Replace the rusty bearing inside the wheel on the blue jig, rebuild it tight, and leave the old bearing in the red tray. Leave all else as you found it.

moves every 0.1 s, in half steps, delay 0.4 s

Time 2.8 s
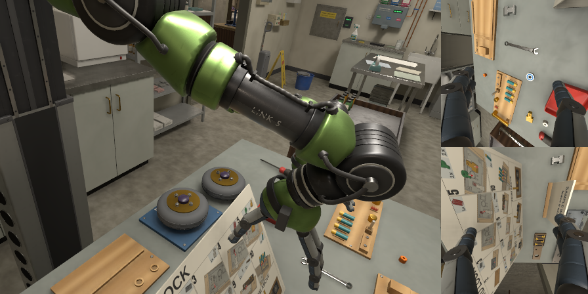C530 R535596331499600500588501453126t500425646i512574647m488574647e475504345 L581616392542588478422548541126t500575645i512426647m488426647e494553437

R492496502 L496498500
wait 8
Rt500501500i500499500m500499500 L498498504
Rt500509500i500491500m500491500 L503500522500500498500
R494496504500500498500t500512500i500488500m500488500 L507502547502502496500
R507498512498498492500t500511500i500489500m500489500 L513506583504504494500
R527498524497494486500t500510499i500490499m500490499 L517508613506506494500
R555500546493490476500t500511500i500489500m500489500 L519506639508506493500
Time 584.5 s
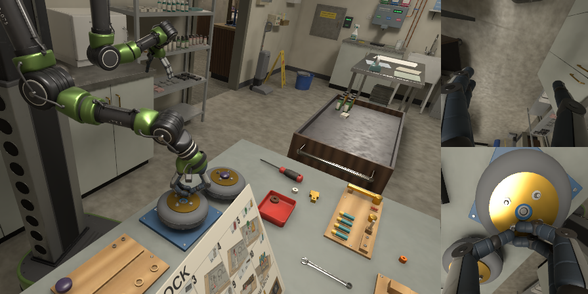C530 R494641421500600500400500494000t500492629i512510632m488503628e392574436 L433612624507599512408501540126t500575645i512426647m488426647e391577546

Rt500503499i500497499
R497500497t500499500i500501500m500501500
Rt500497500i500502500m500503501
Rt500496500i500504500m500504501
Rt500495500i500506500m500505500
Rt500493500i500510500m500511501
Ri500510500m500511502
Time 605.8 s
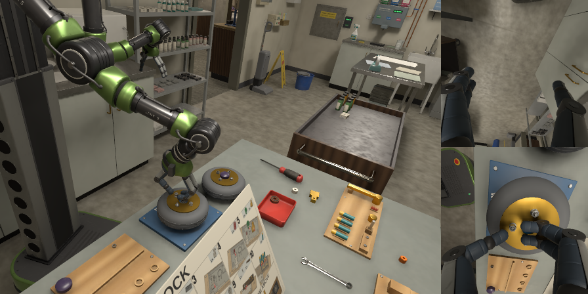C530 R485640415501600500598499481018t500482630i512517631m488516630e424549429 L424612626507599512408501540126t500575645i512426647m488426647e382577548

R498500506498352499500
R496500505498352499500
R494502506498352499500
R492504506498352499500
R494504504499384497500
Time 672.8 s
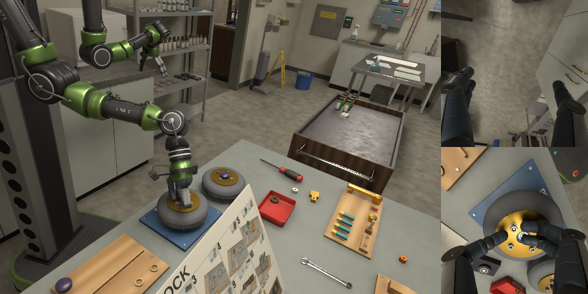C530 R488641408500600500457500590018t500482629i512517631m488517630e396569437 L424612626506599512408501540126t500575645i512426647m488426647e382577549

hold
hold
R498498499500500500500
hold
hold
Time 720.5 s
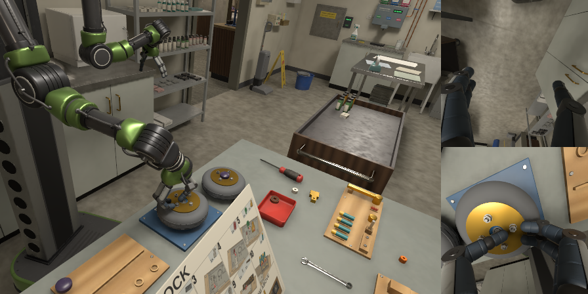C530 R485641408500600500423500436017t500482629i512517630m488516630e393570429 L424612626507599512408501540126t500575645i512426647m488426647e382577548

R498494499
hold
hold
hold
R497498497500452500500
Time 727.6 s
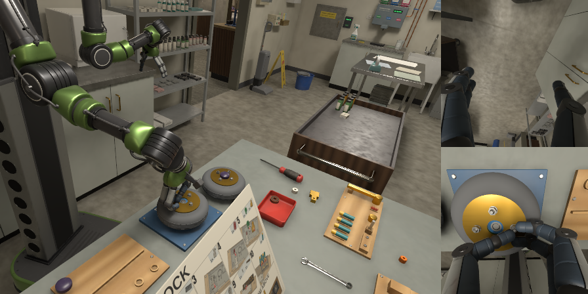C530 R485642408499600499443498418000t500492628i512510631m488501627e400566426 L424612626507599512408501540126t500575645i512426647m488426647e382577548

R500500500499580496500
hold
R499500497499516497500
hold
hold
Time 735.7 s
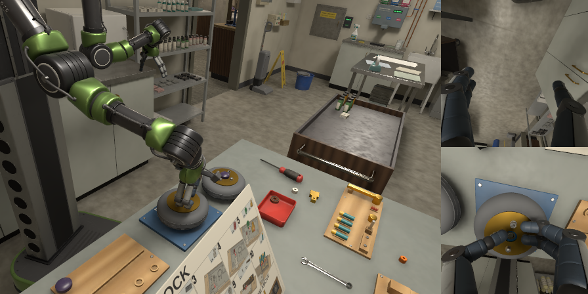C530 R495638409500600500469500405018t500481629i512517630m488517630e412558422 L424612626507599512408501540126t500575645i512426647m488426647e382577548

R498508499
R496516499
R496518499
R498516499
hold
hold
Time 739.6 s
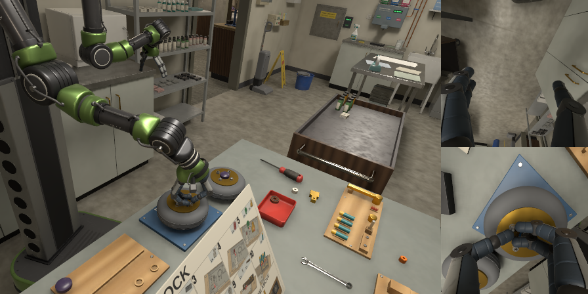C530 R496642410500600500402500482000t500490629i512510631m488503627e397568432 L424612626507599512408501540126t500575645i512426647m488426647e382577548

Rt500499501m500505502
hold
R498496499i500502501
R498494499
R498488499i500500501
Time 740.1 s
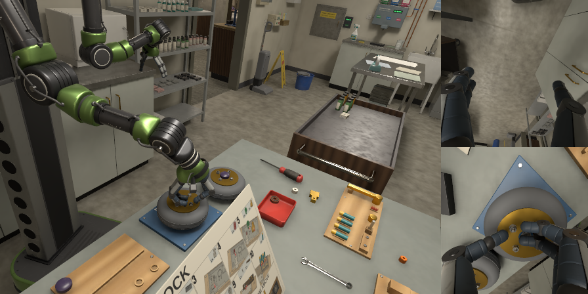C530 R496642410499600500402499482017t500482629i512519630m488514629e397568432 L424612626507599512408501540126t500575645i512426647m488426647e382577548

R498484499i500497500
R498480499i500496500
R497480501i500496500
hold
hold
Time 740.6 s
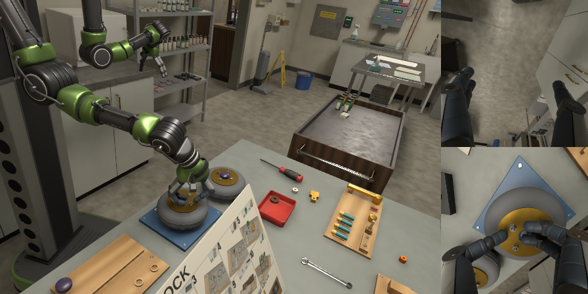C530 R496641410500600500402500482020t500482630i512521631m488517630e397568432 L424612626507599512408501540126t500575645i512426647m488426647e382577548

hold
R498498499
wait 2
R496500499500474500500
R496504499500450500500
R497510497500436500500
R497516497501438498500
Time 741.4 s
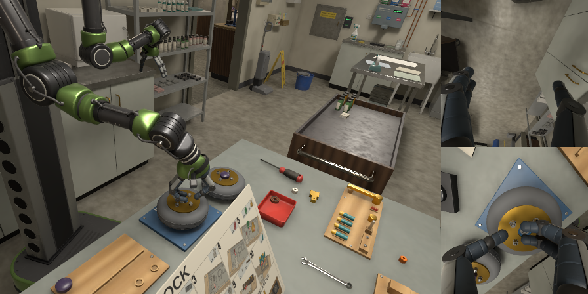C530 R496638410500600500402500482018t500482630i512517631m488517630e396569432 L424612626507599512408501540126t500575645i512426647m488426647e382577548

R497516497501458498500
R496516499500478500500
hold
hold
hold
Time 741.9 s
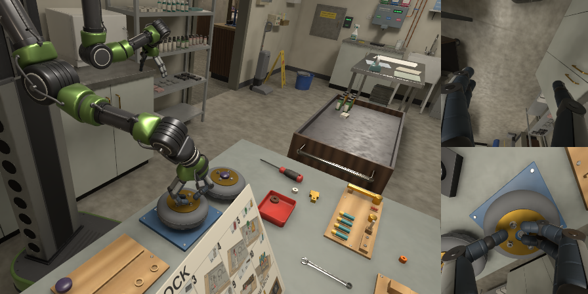C530 R495639410500600500412499453018t500482630i512517631m488517630e400567429 L424612626507599512408501540126t500575645i512426647m488426647e382577548

hold
Rt500505500i500496500m500497501
Ri500495500m500496501
Rt500505500i500495500
Rt500505500i500495500m500495500
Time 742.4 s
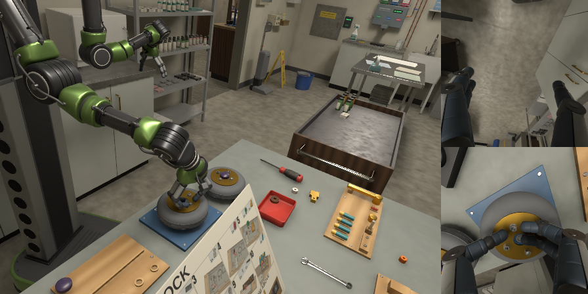C530 R495641410500600499417499445017t500482630i512517631m488516630e401566428 L424612626507599512408501540126t500575645i512426647m488426647e382577548

Rt500505500i500495500m500495500
Rt500505500i500495500m500494500
Rt500505500i500495500m500494500
Rt500504500i500495500m500494500
Rt500501499i500498499m500499499
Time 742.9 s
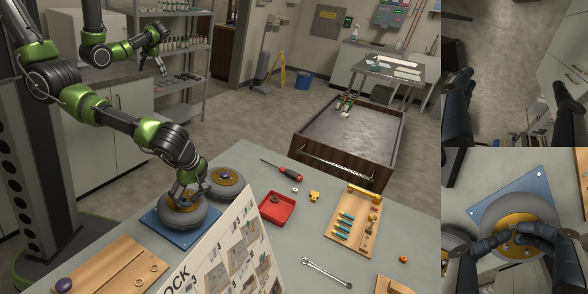C530 R495641410499600499417499445006t500488630i512511631m488513631e401566428 L424612626507599512408501540126t500575645i512426647m488426647e382577548

Rt500505496i500494496m500497497
Rt500510493i500490493m500494496
Rt500513491i500488492m500492495
R496502499500506500500
R496502499500536500500i500486492
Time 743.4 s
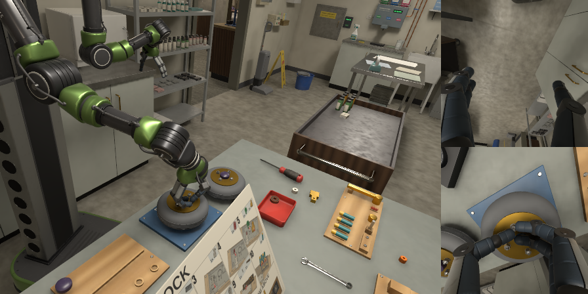C530 R496641410500600499417499445000t500492630i512509632m488507631e401566428 L424612626507599512408501540126t500575645i512426647m488426647e382577549

R497502501500572500500
R499502502500598500500
R500502500501604498500i500486491
R500502500501576498500
hold
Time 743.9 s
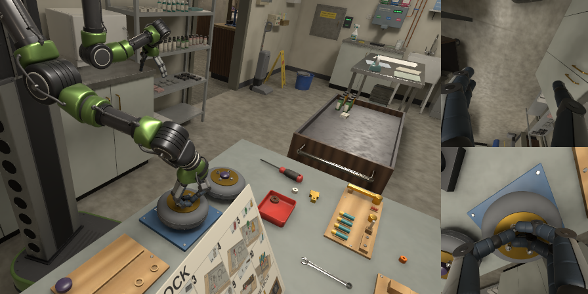C530 R496641410500600500411499453000t500492629i512510632m488501627e401566429 L424612626507599512408501540126t500575645i512426647m488426647e382577549

R498502499501516498500
R496502499
hold
hold
Rt500506496i500492496m500498499
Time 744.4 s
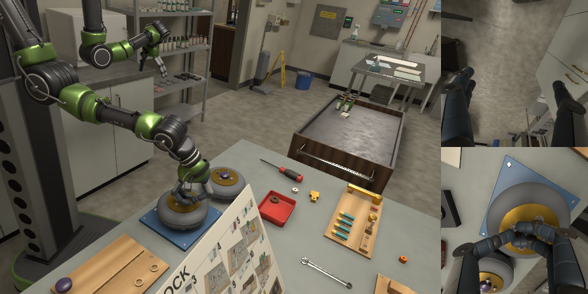C530 R496641411500600500400500506000t500492629i512510632m488501627e397568433 L424612626507599512408501540126t500575645i512426647m488426647e382577548

Rt500500501i500499500m500499500
Rt500498500i500501500m500502500
Rt500497500i500503500m500503500
Rt500496500i500505500m500504500
Rt500491500i500509499m500510501
R496500499500500500500t500492500i500511499m500511502
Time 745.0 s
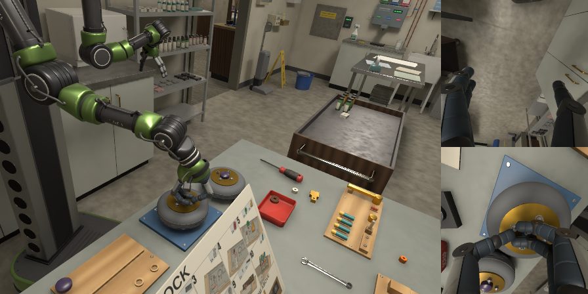C530 R496641411500600500400500507000t500492629i512510632m488502627e397569433 L424612626507599512408501540126t500575645i512426647m488426647e382577548

Rt500494500i500511500m500510502
Rm500506502
hold
R496498499m500502501
R496496499
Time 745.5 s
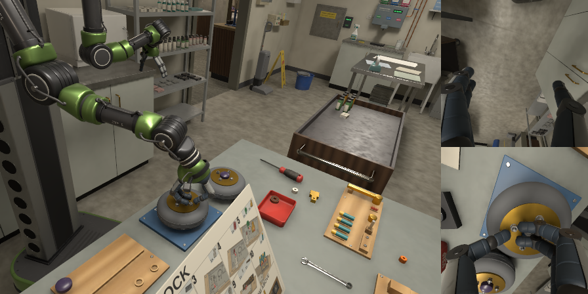C530 R497641411500600500400500507011t500484629i512515630m488510628e397569433 L424612626507599512408501540126t500575645i512426647m488426647e382577549

R498492499i500502501
R498486499i500501501
R498482499i500499501
R498478499i500496500
R498482499i500495500
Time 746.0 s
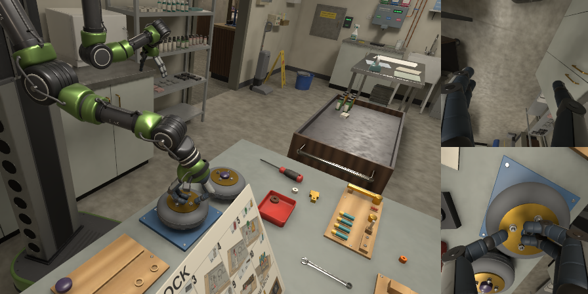C530 R496641410500600500400500507020t500482629i512521630m488516630e396569433 L424612626507599512408501540126t500575645i512426647m488426647e382577548

hold
hold
hold
R496500499500462500500
R495502496500422500500
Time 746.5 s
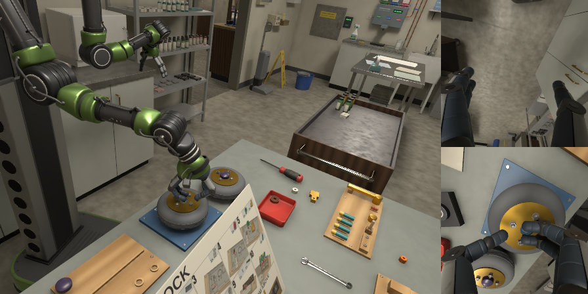C530 R496638410500600500400500507018t500482629i512518631m488517630e396569433 L424612626507599512408501540126t500575645i512426647m488426647e382577548

R495502496500392500500
R495502496501384498500
R495504496501388498500
R497506495501394498500
R497508495501400498500
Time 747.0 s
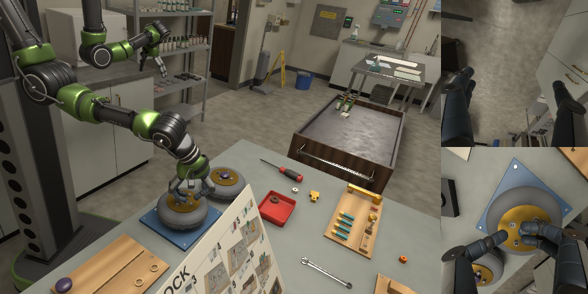C530 R495638410499600500402499481018t500482629i512517631m488517630e396569432 L424612626507599512408501540126t500575645i512426647m488426647e382577548

R497508495502408501500
R497510497502436501500
R498510499500466500500
hold
hold
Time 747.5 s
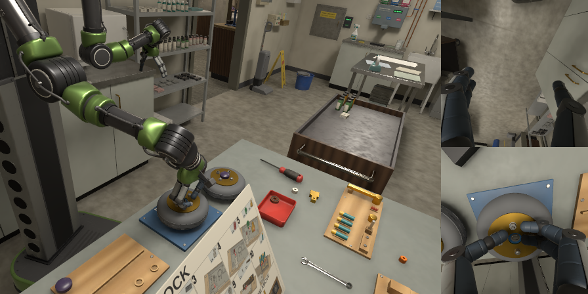C530 R495640409500600499445499417018t500482629i512517631m488517630e406563425 L424612626507599512408501540126t500575645i512426647m488426647e382577548

hold
Rt500504500i500496500m500496500
Rt500505500i500495500
Ri500495500m500495500
Rt500505500i500495500m500495500
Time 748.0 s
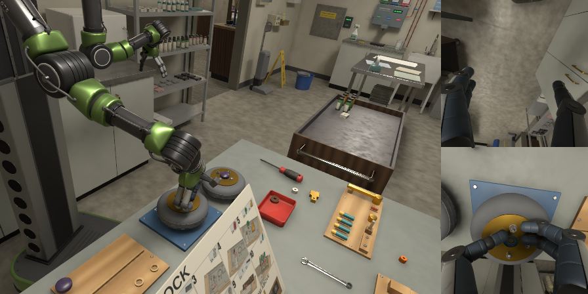C530 R495642409500600500464500407018t500482629i512517631m488517630e412558422 L424612626507599512408501540126t500575645i512426647m488426647e382577548

Rt500505500i500495500m500495500
Rt500505500i500495500m500495500
Rt500499500i500495500m500495500
Rt500498500i500499500m500495500
Rt500504498i500497498m500499499
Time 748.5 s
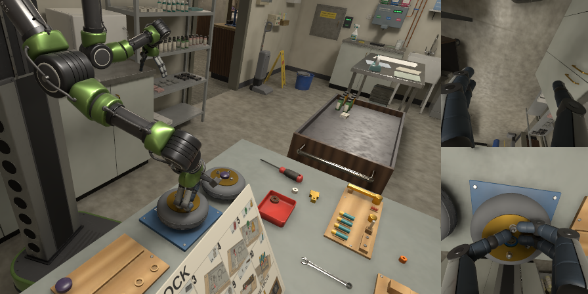C530 R495642409500600500464500407006t500488629i512511631m488511630e412558422 L424612626507599512408501540126t500575645i512426647m488426647e382577548

R498500499m500500499
R498500499500506500500i500497498
R497500501500538500500i500496498
R499500502500574500500t500504498i500495497m500499499
R499500504500600500500
R501500503501612498500t500505498i500494497m500498499
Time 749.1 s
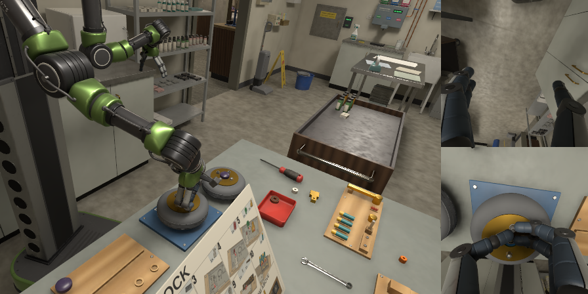C530 R495642409500600500464500407000t500491629i512509631m488506630e412558422 L424612626507599512408501540126t500575645i512426647m488426647e382577548

R501500503501614498500t500506497
R504500501501610498500i500493496
R504498499499578496500t500507496i500493496
R505498497499542496500m500499499
Rt500506496i500493497m500498499
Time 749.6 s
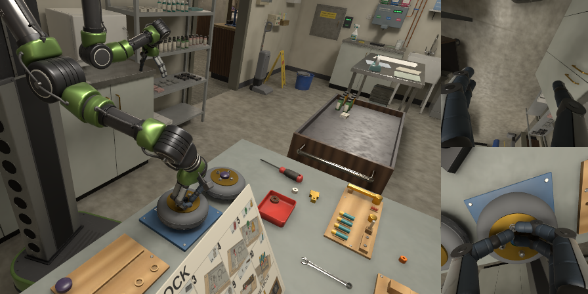C530 R495642410499600499424499435000t500491629i512509632m488505629e403564427 L424612626507599512408501540126t500575645i512426647m488426647e382577549

hold
Rt500505496i500493496
hold
Rt500506496i500492495m500497498
Rt500504497i500493496m500499499
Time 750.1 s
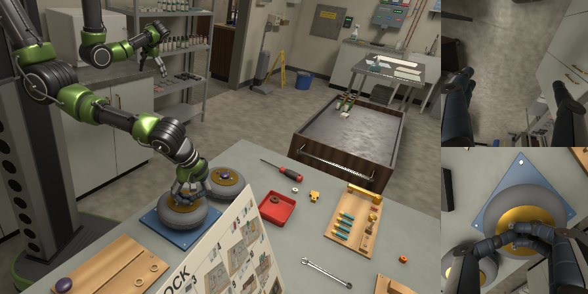C530 R495642411500600500402500481000t500494627i512508630m488504628e397568432 L424612626507599512408501540126t500575645i512426647m488426647e382577549

R501498490500500500500t500497500i500499498m500505501
Rt500490502i500506500m500511503
Rt500487503i500509500m500513503
Rt500488503i500509501
Rt500494502i500505501
Rt500498500i500502500
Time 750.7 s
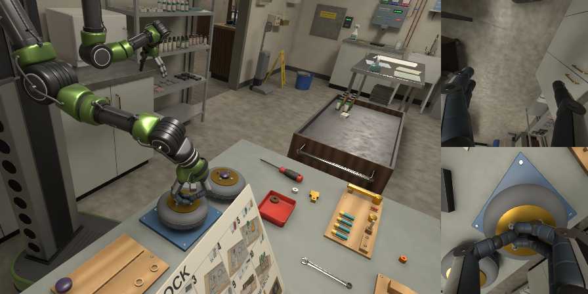C530 R495642411500600500402500481000t500495627i512508630m488504628e397568432 L424612626507599512408501540126t500575645i512426647m488426647e382577549

hold
hold
R497496501
R498492499
R498486499
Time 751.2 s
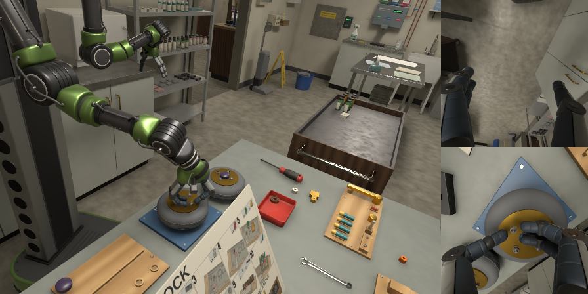C530 R496642410500600500402500481018t500481630i512517631m488517631e397568431 L424612625507599512408501540126t500575645i512426647m488426647e382577548

R498482499
R497480501
R496482501
hold
hold
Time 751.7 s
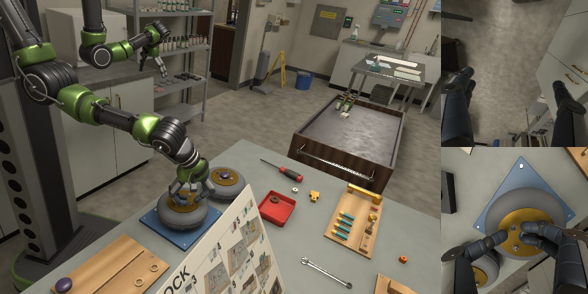C530 R496641410500600500402500481018t500482629i512517630m488517631e397568431 L424612626507599512408501540126t500575645i512426647m488426647e382577548

hold
R496500505500482500500
R494500513500458500500
R492500518500428500500
R491500520500406500500
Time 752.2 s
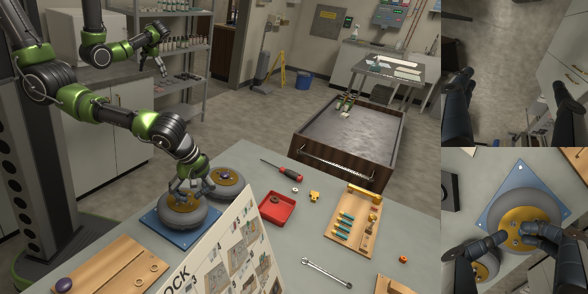C530 R496638410500600500402500481018t500482629i512517630m488517631e397568432 L424612626507599512408501540126t500575645i512426647m488426647e382577548

R492500518500392500500
R494500519501386498500
R492500518503384499500
R492498518502386501500
R492498518502402501500
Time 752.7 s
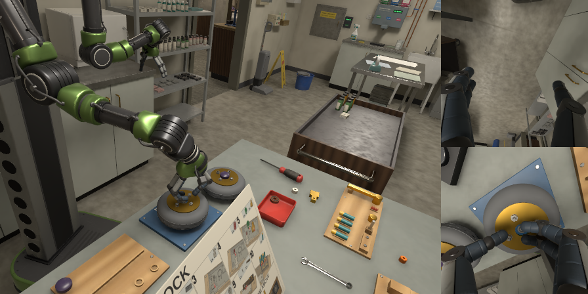C530 R494638413499600499419499442018t500482629i512517630m488517631e399567430 L424612626507599512408501540126t500575645i512426647m488426647e382577548

R492498518502424501500
R494498513502454501500
hold
hold
hold
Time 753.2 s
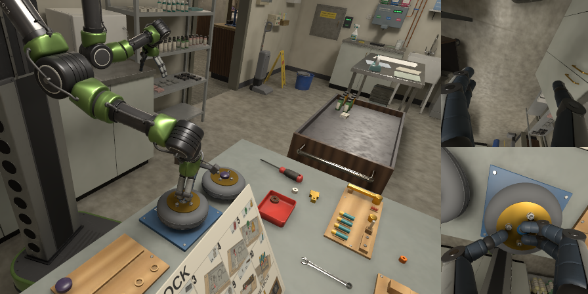C530 R493638417500600500486500401018t500482629i512517630m488517631e410560426 L424612626507599512408501540126t500575645i512426647m488426647e382577548

hold
R497498501
R497500501
R497508501
R496516501
R496518499
R498514499
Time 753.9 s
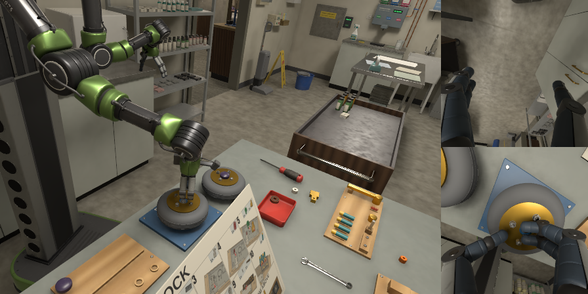C530 R493638418500600500500500400018t500482629i512517630m488517631e414557426 L424612626507599512408501540126t500575645i512426647m488426647e382577548

R498508499
hold
hold
R497502501500500500500i500500501
hold
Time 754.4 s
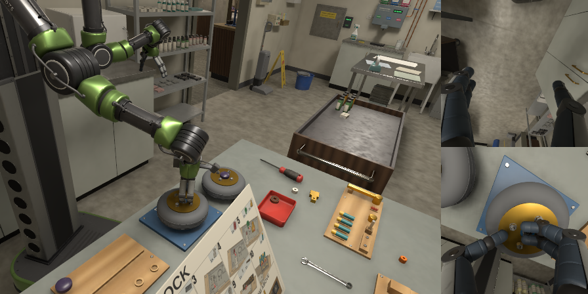C530 R493641418500600500500500400018t500482629i512517630m488517631e415556425 L424612626507599512408501540126t500575645i512426647m488426647e382577548

hold
Rt500505500i500495500m500495499
Rm500495500
Rm500495500
Rt500505500i500495500m500495500
Rt500505500i500495500m500495500
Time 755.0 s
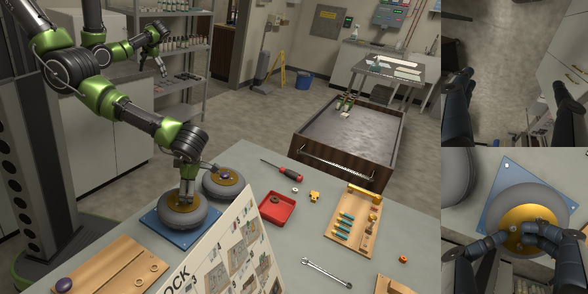C530 R493641419500600500500500400018t500482629i512517631m488517631e415556425 L424612626507599512408501540126t500575645i512426647m488426647e382577548

Ri500495500m500495500
Rt500505500i500495500m500495500
Rt500502500i500495500m500495500
R496500499500526500500t500501499i500499499m500499499
R497502501500570500500t500503498i500497498m500498498
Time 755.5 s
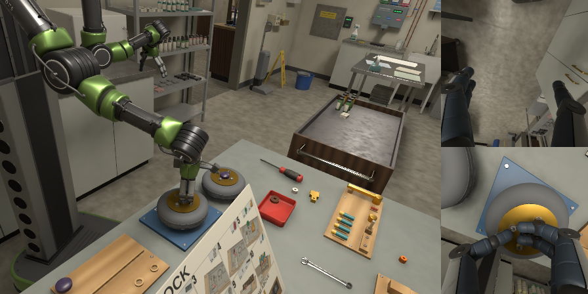C530 R493641419500600500500500400003t500489629i512511630m488509631e415556425 L424612626507599512408501540126t500575645i512426647m488426647e382577548

R497502503500610500500t500505497i500496497m500497498
R498500506500634500500i500495498
R499500504501616498500t500506497
R501498503501574496500i500494497m500498499
Rt500507497i500493497
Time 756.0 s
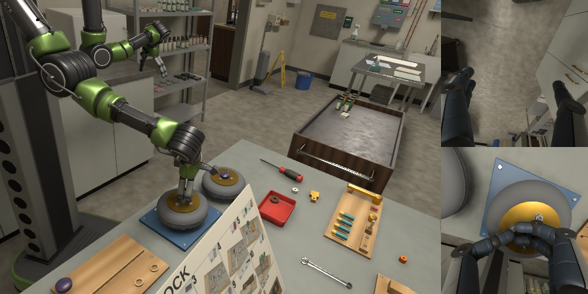C530 R493642419499600499478499403000t500491629i512509631m488505629e412559426 L424612626507599512408501540126t500575645i512426647m488426647e382577548

Rt500507496m500498499
Ri500493496
hold
Rt500506496i500494497
Rt500502499i500498499m500499500
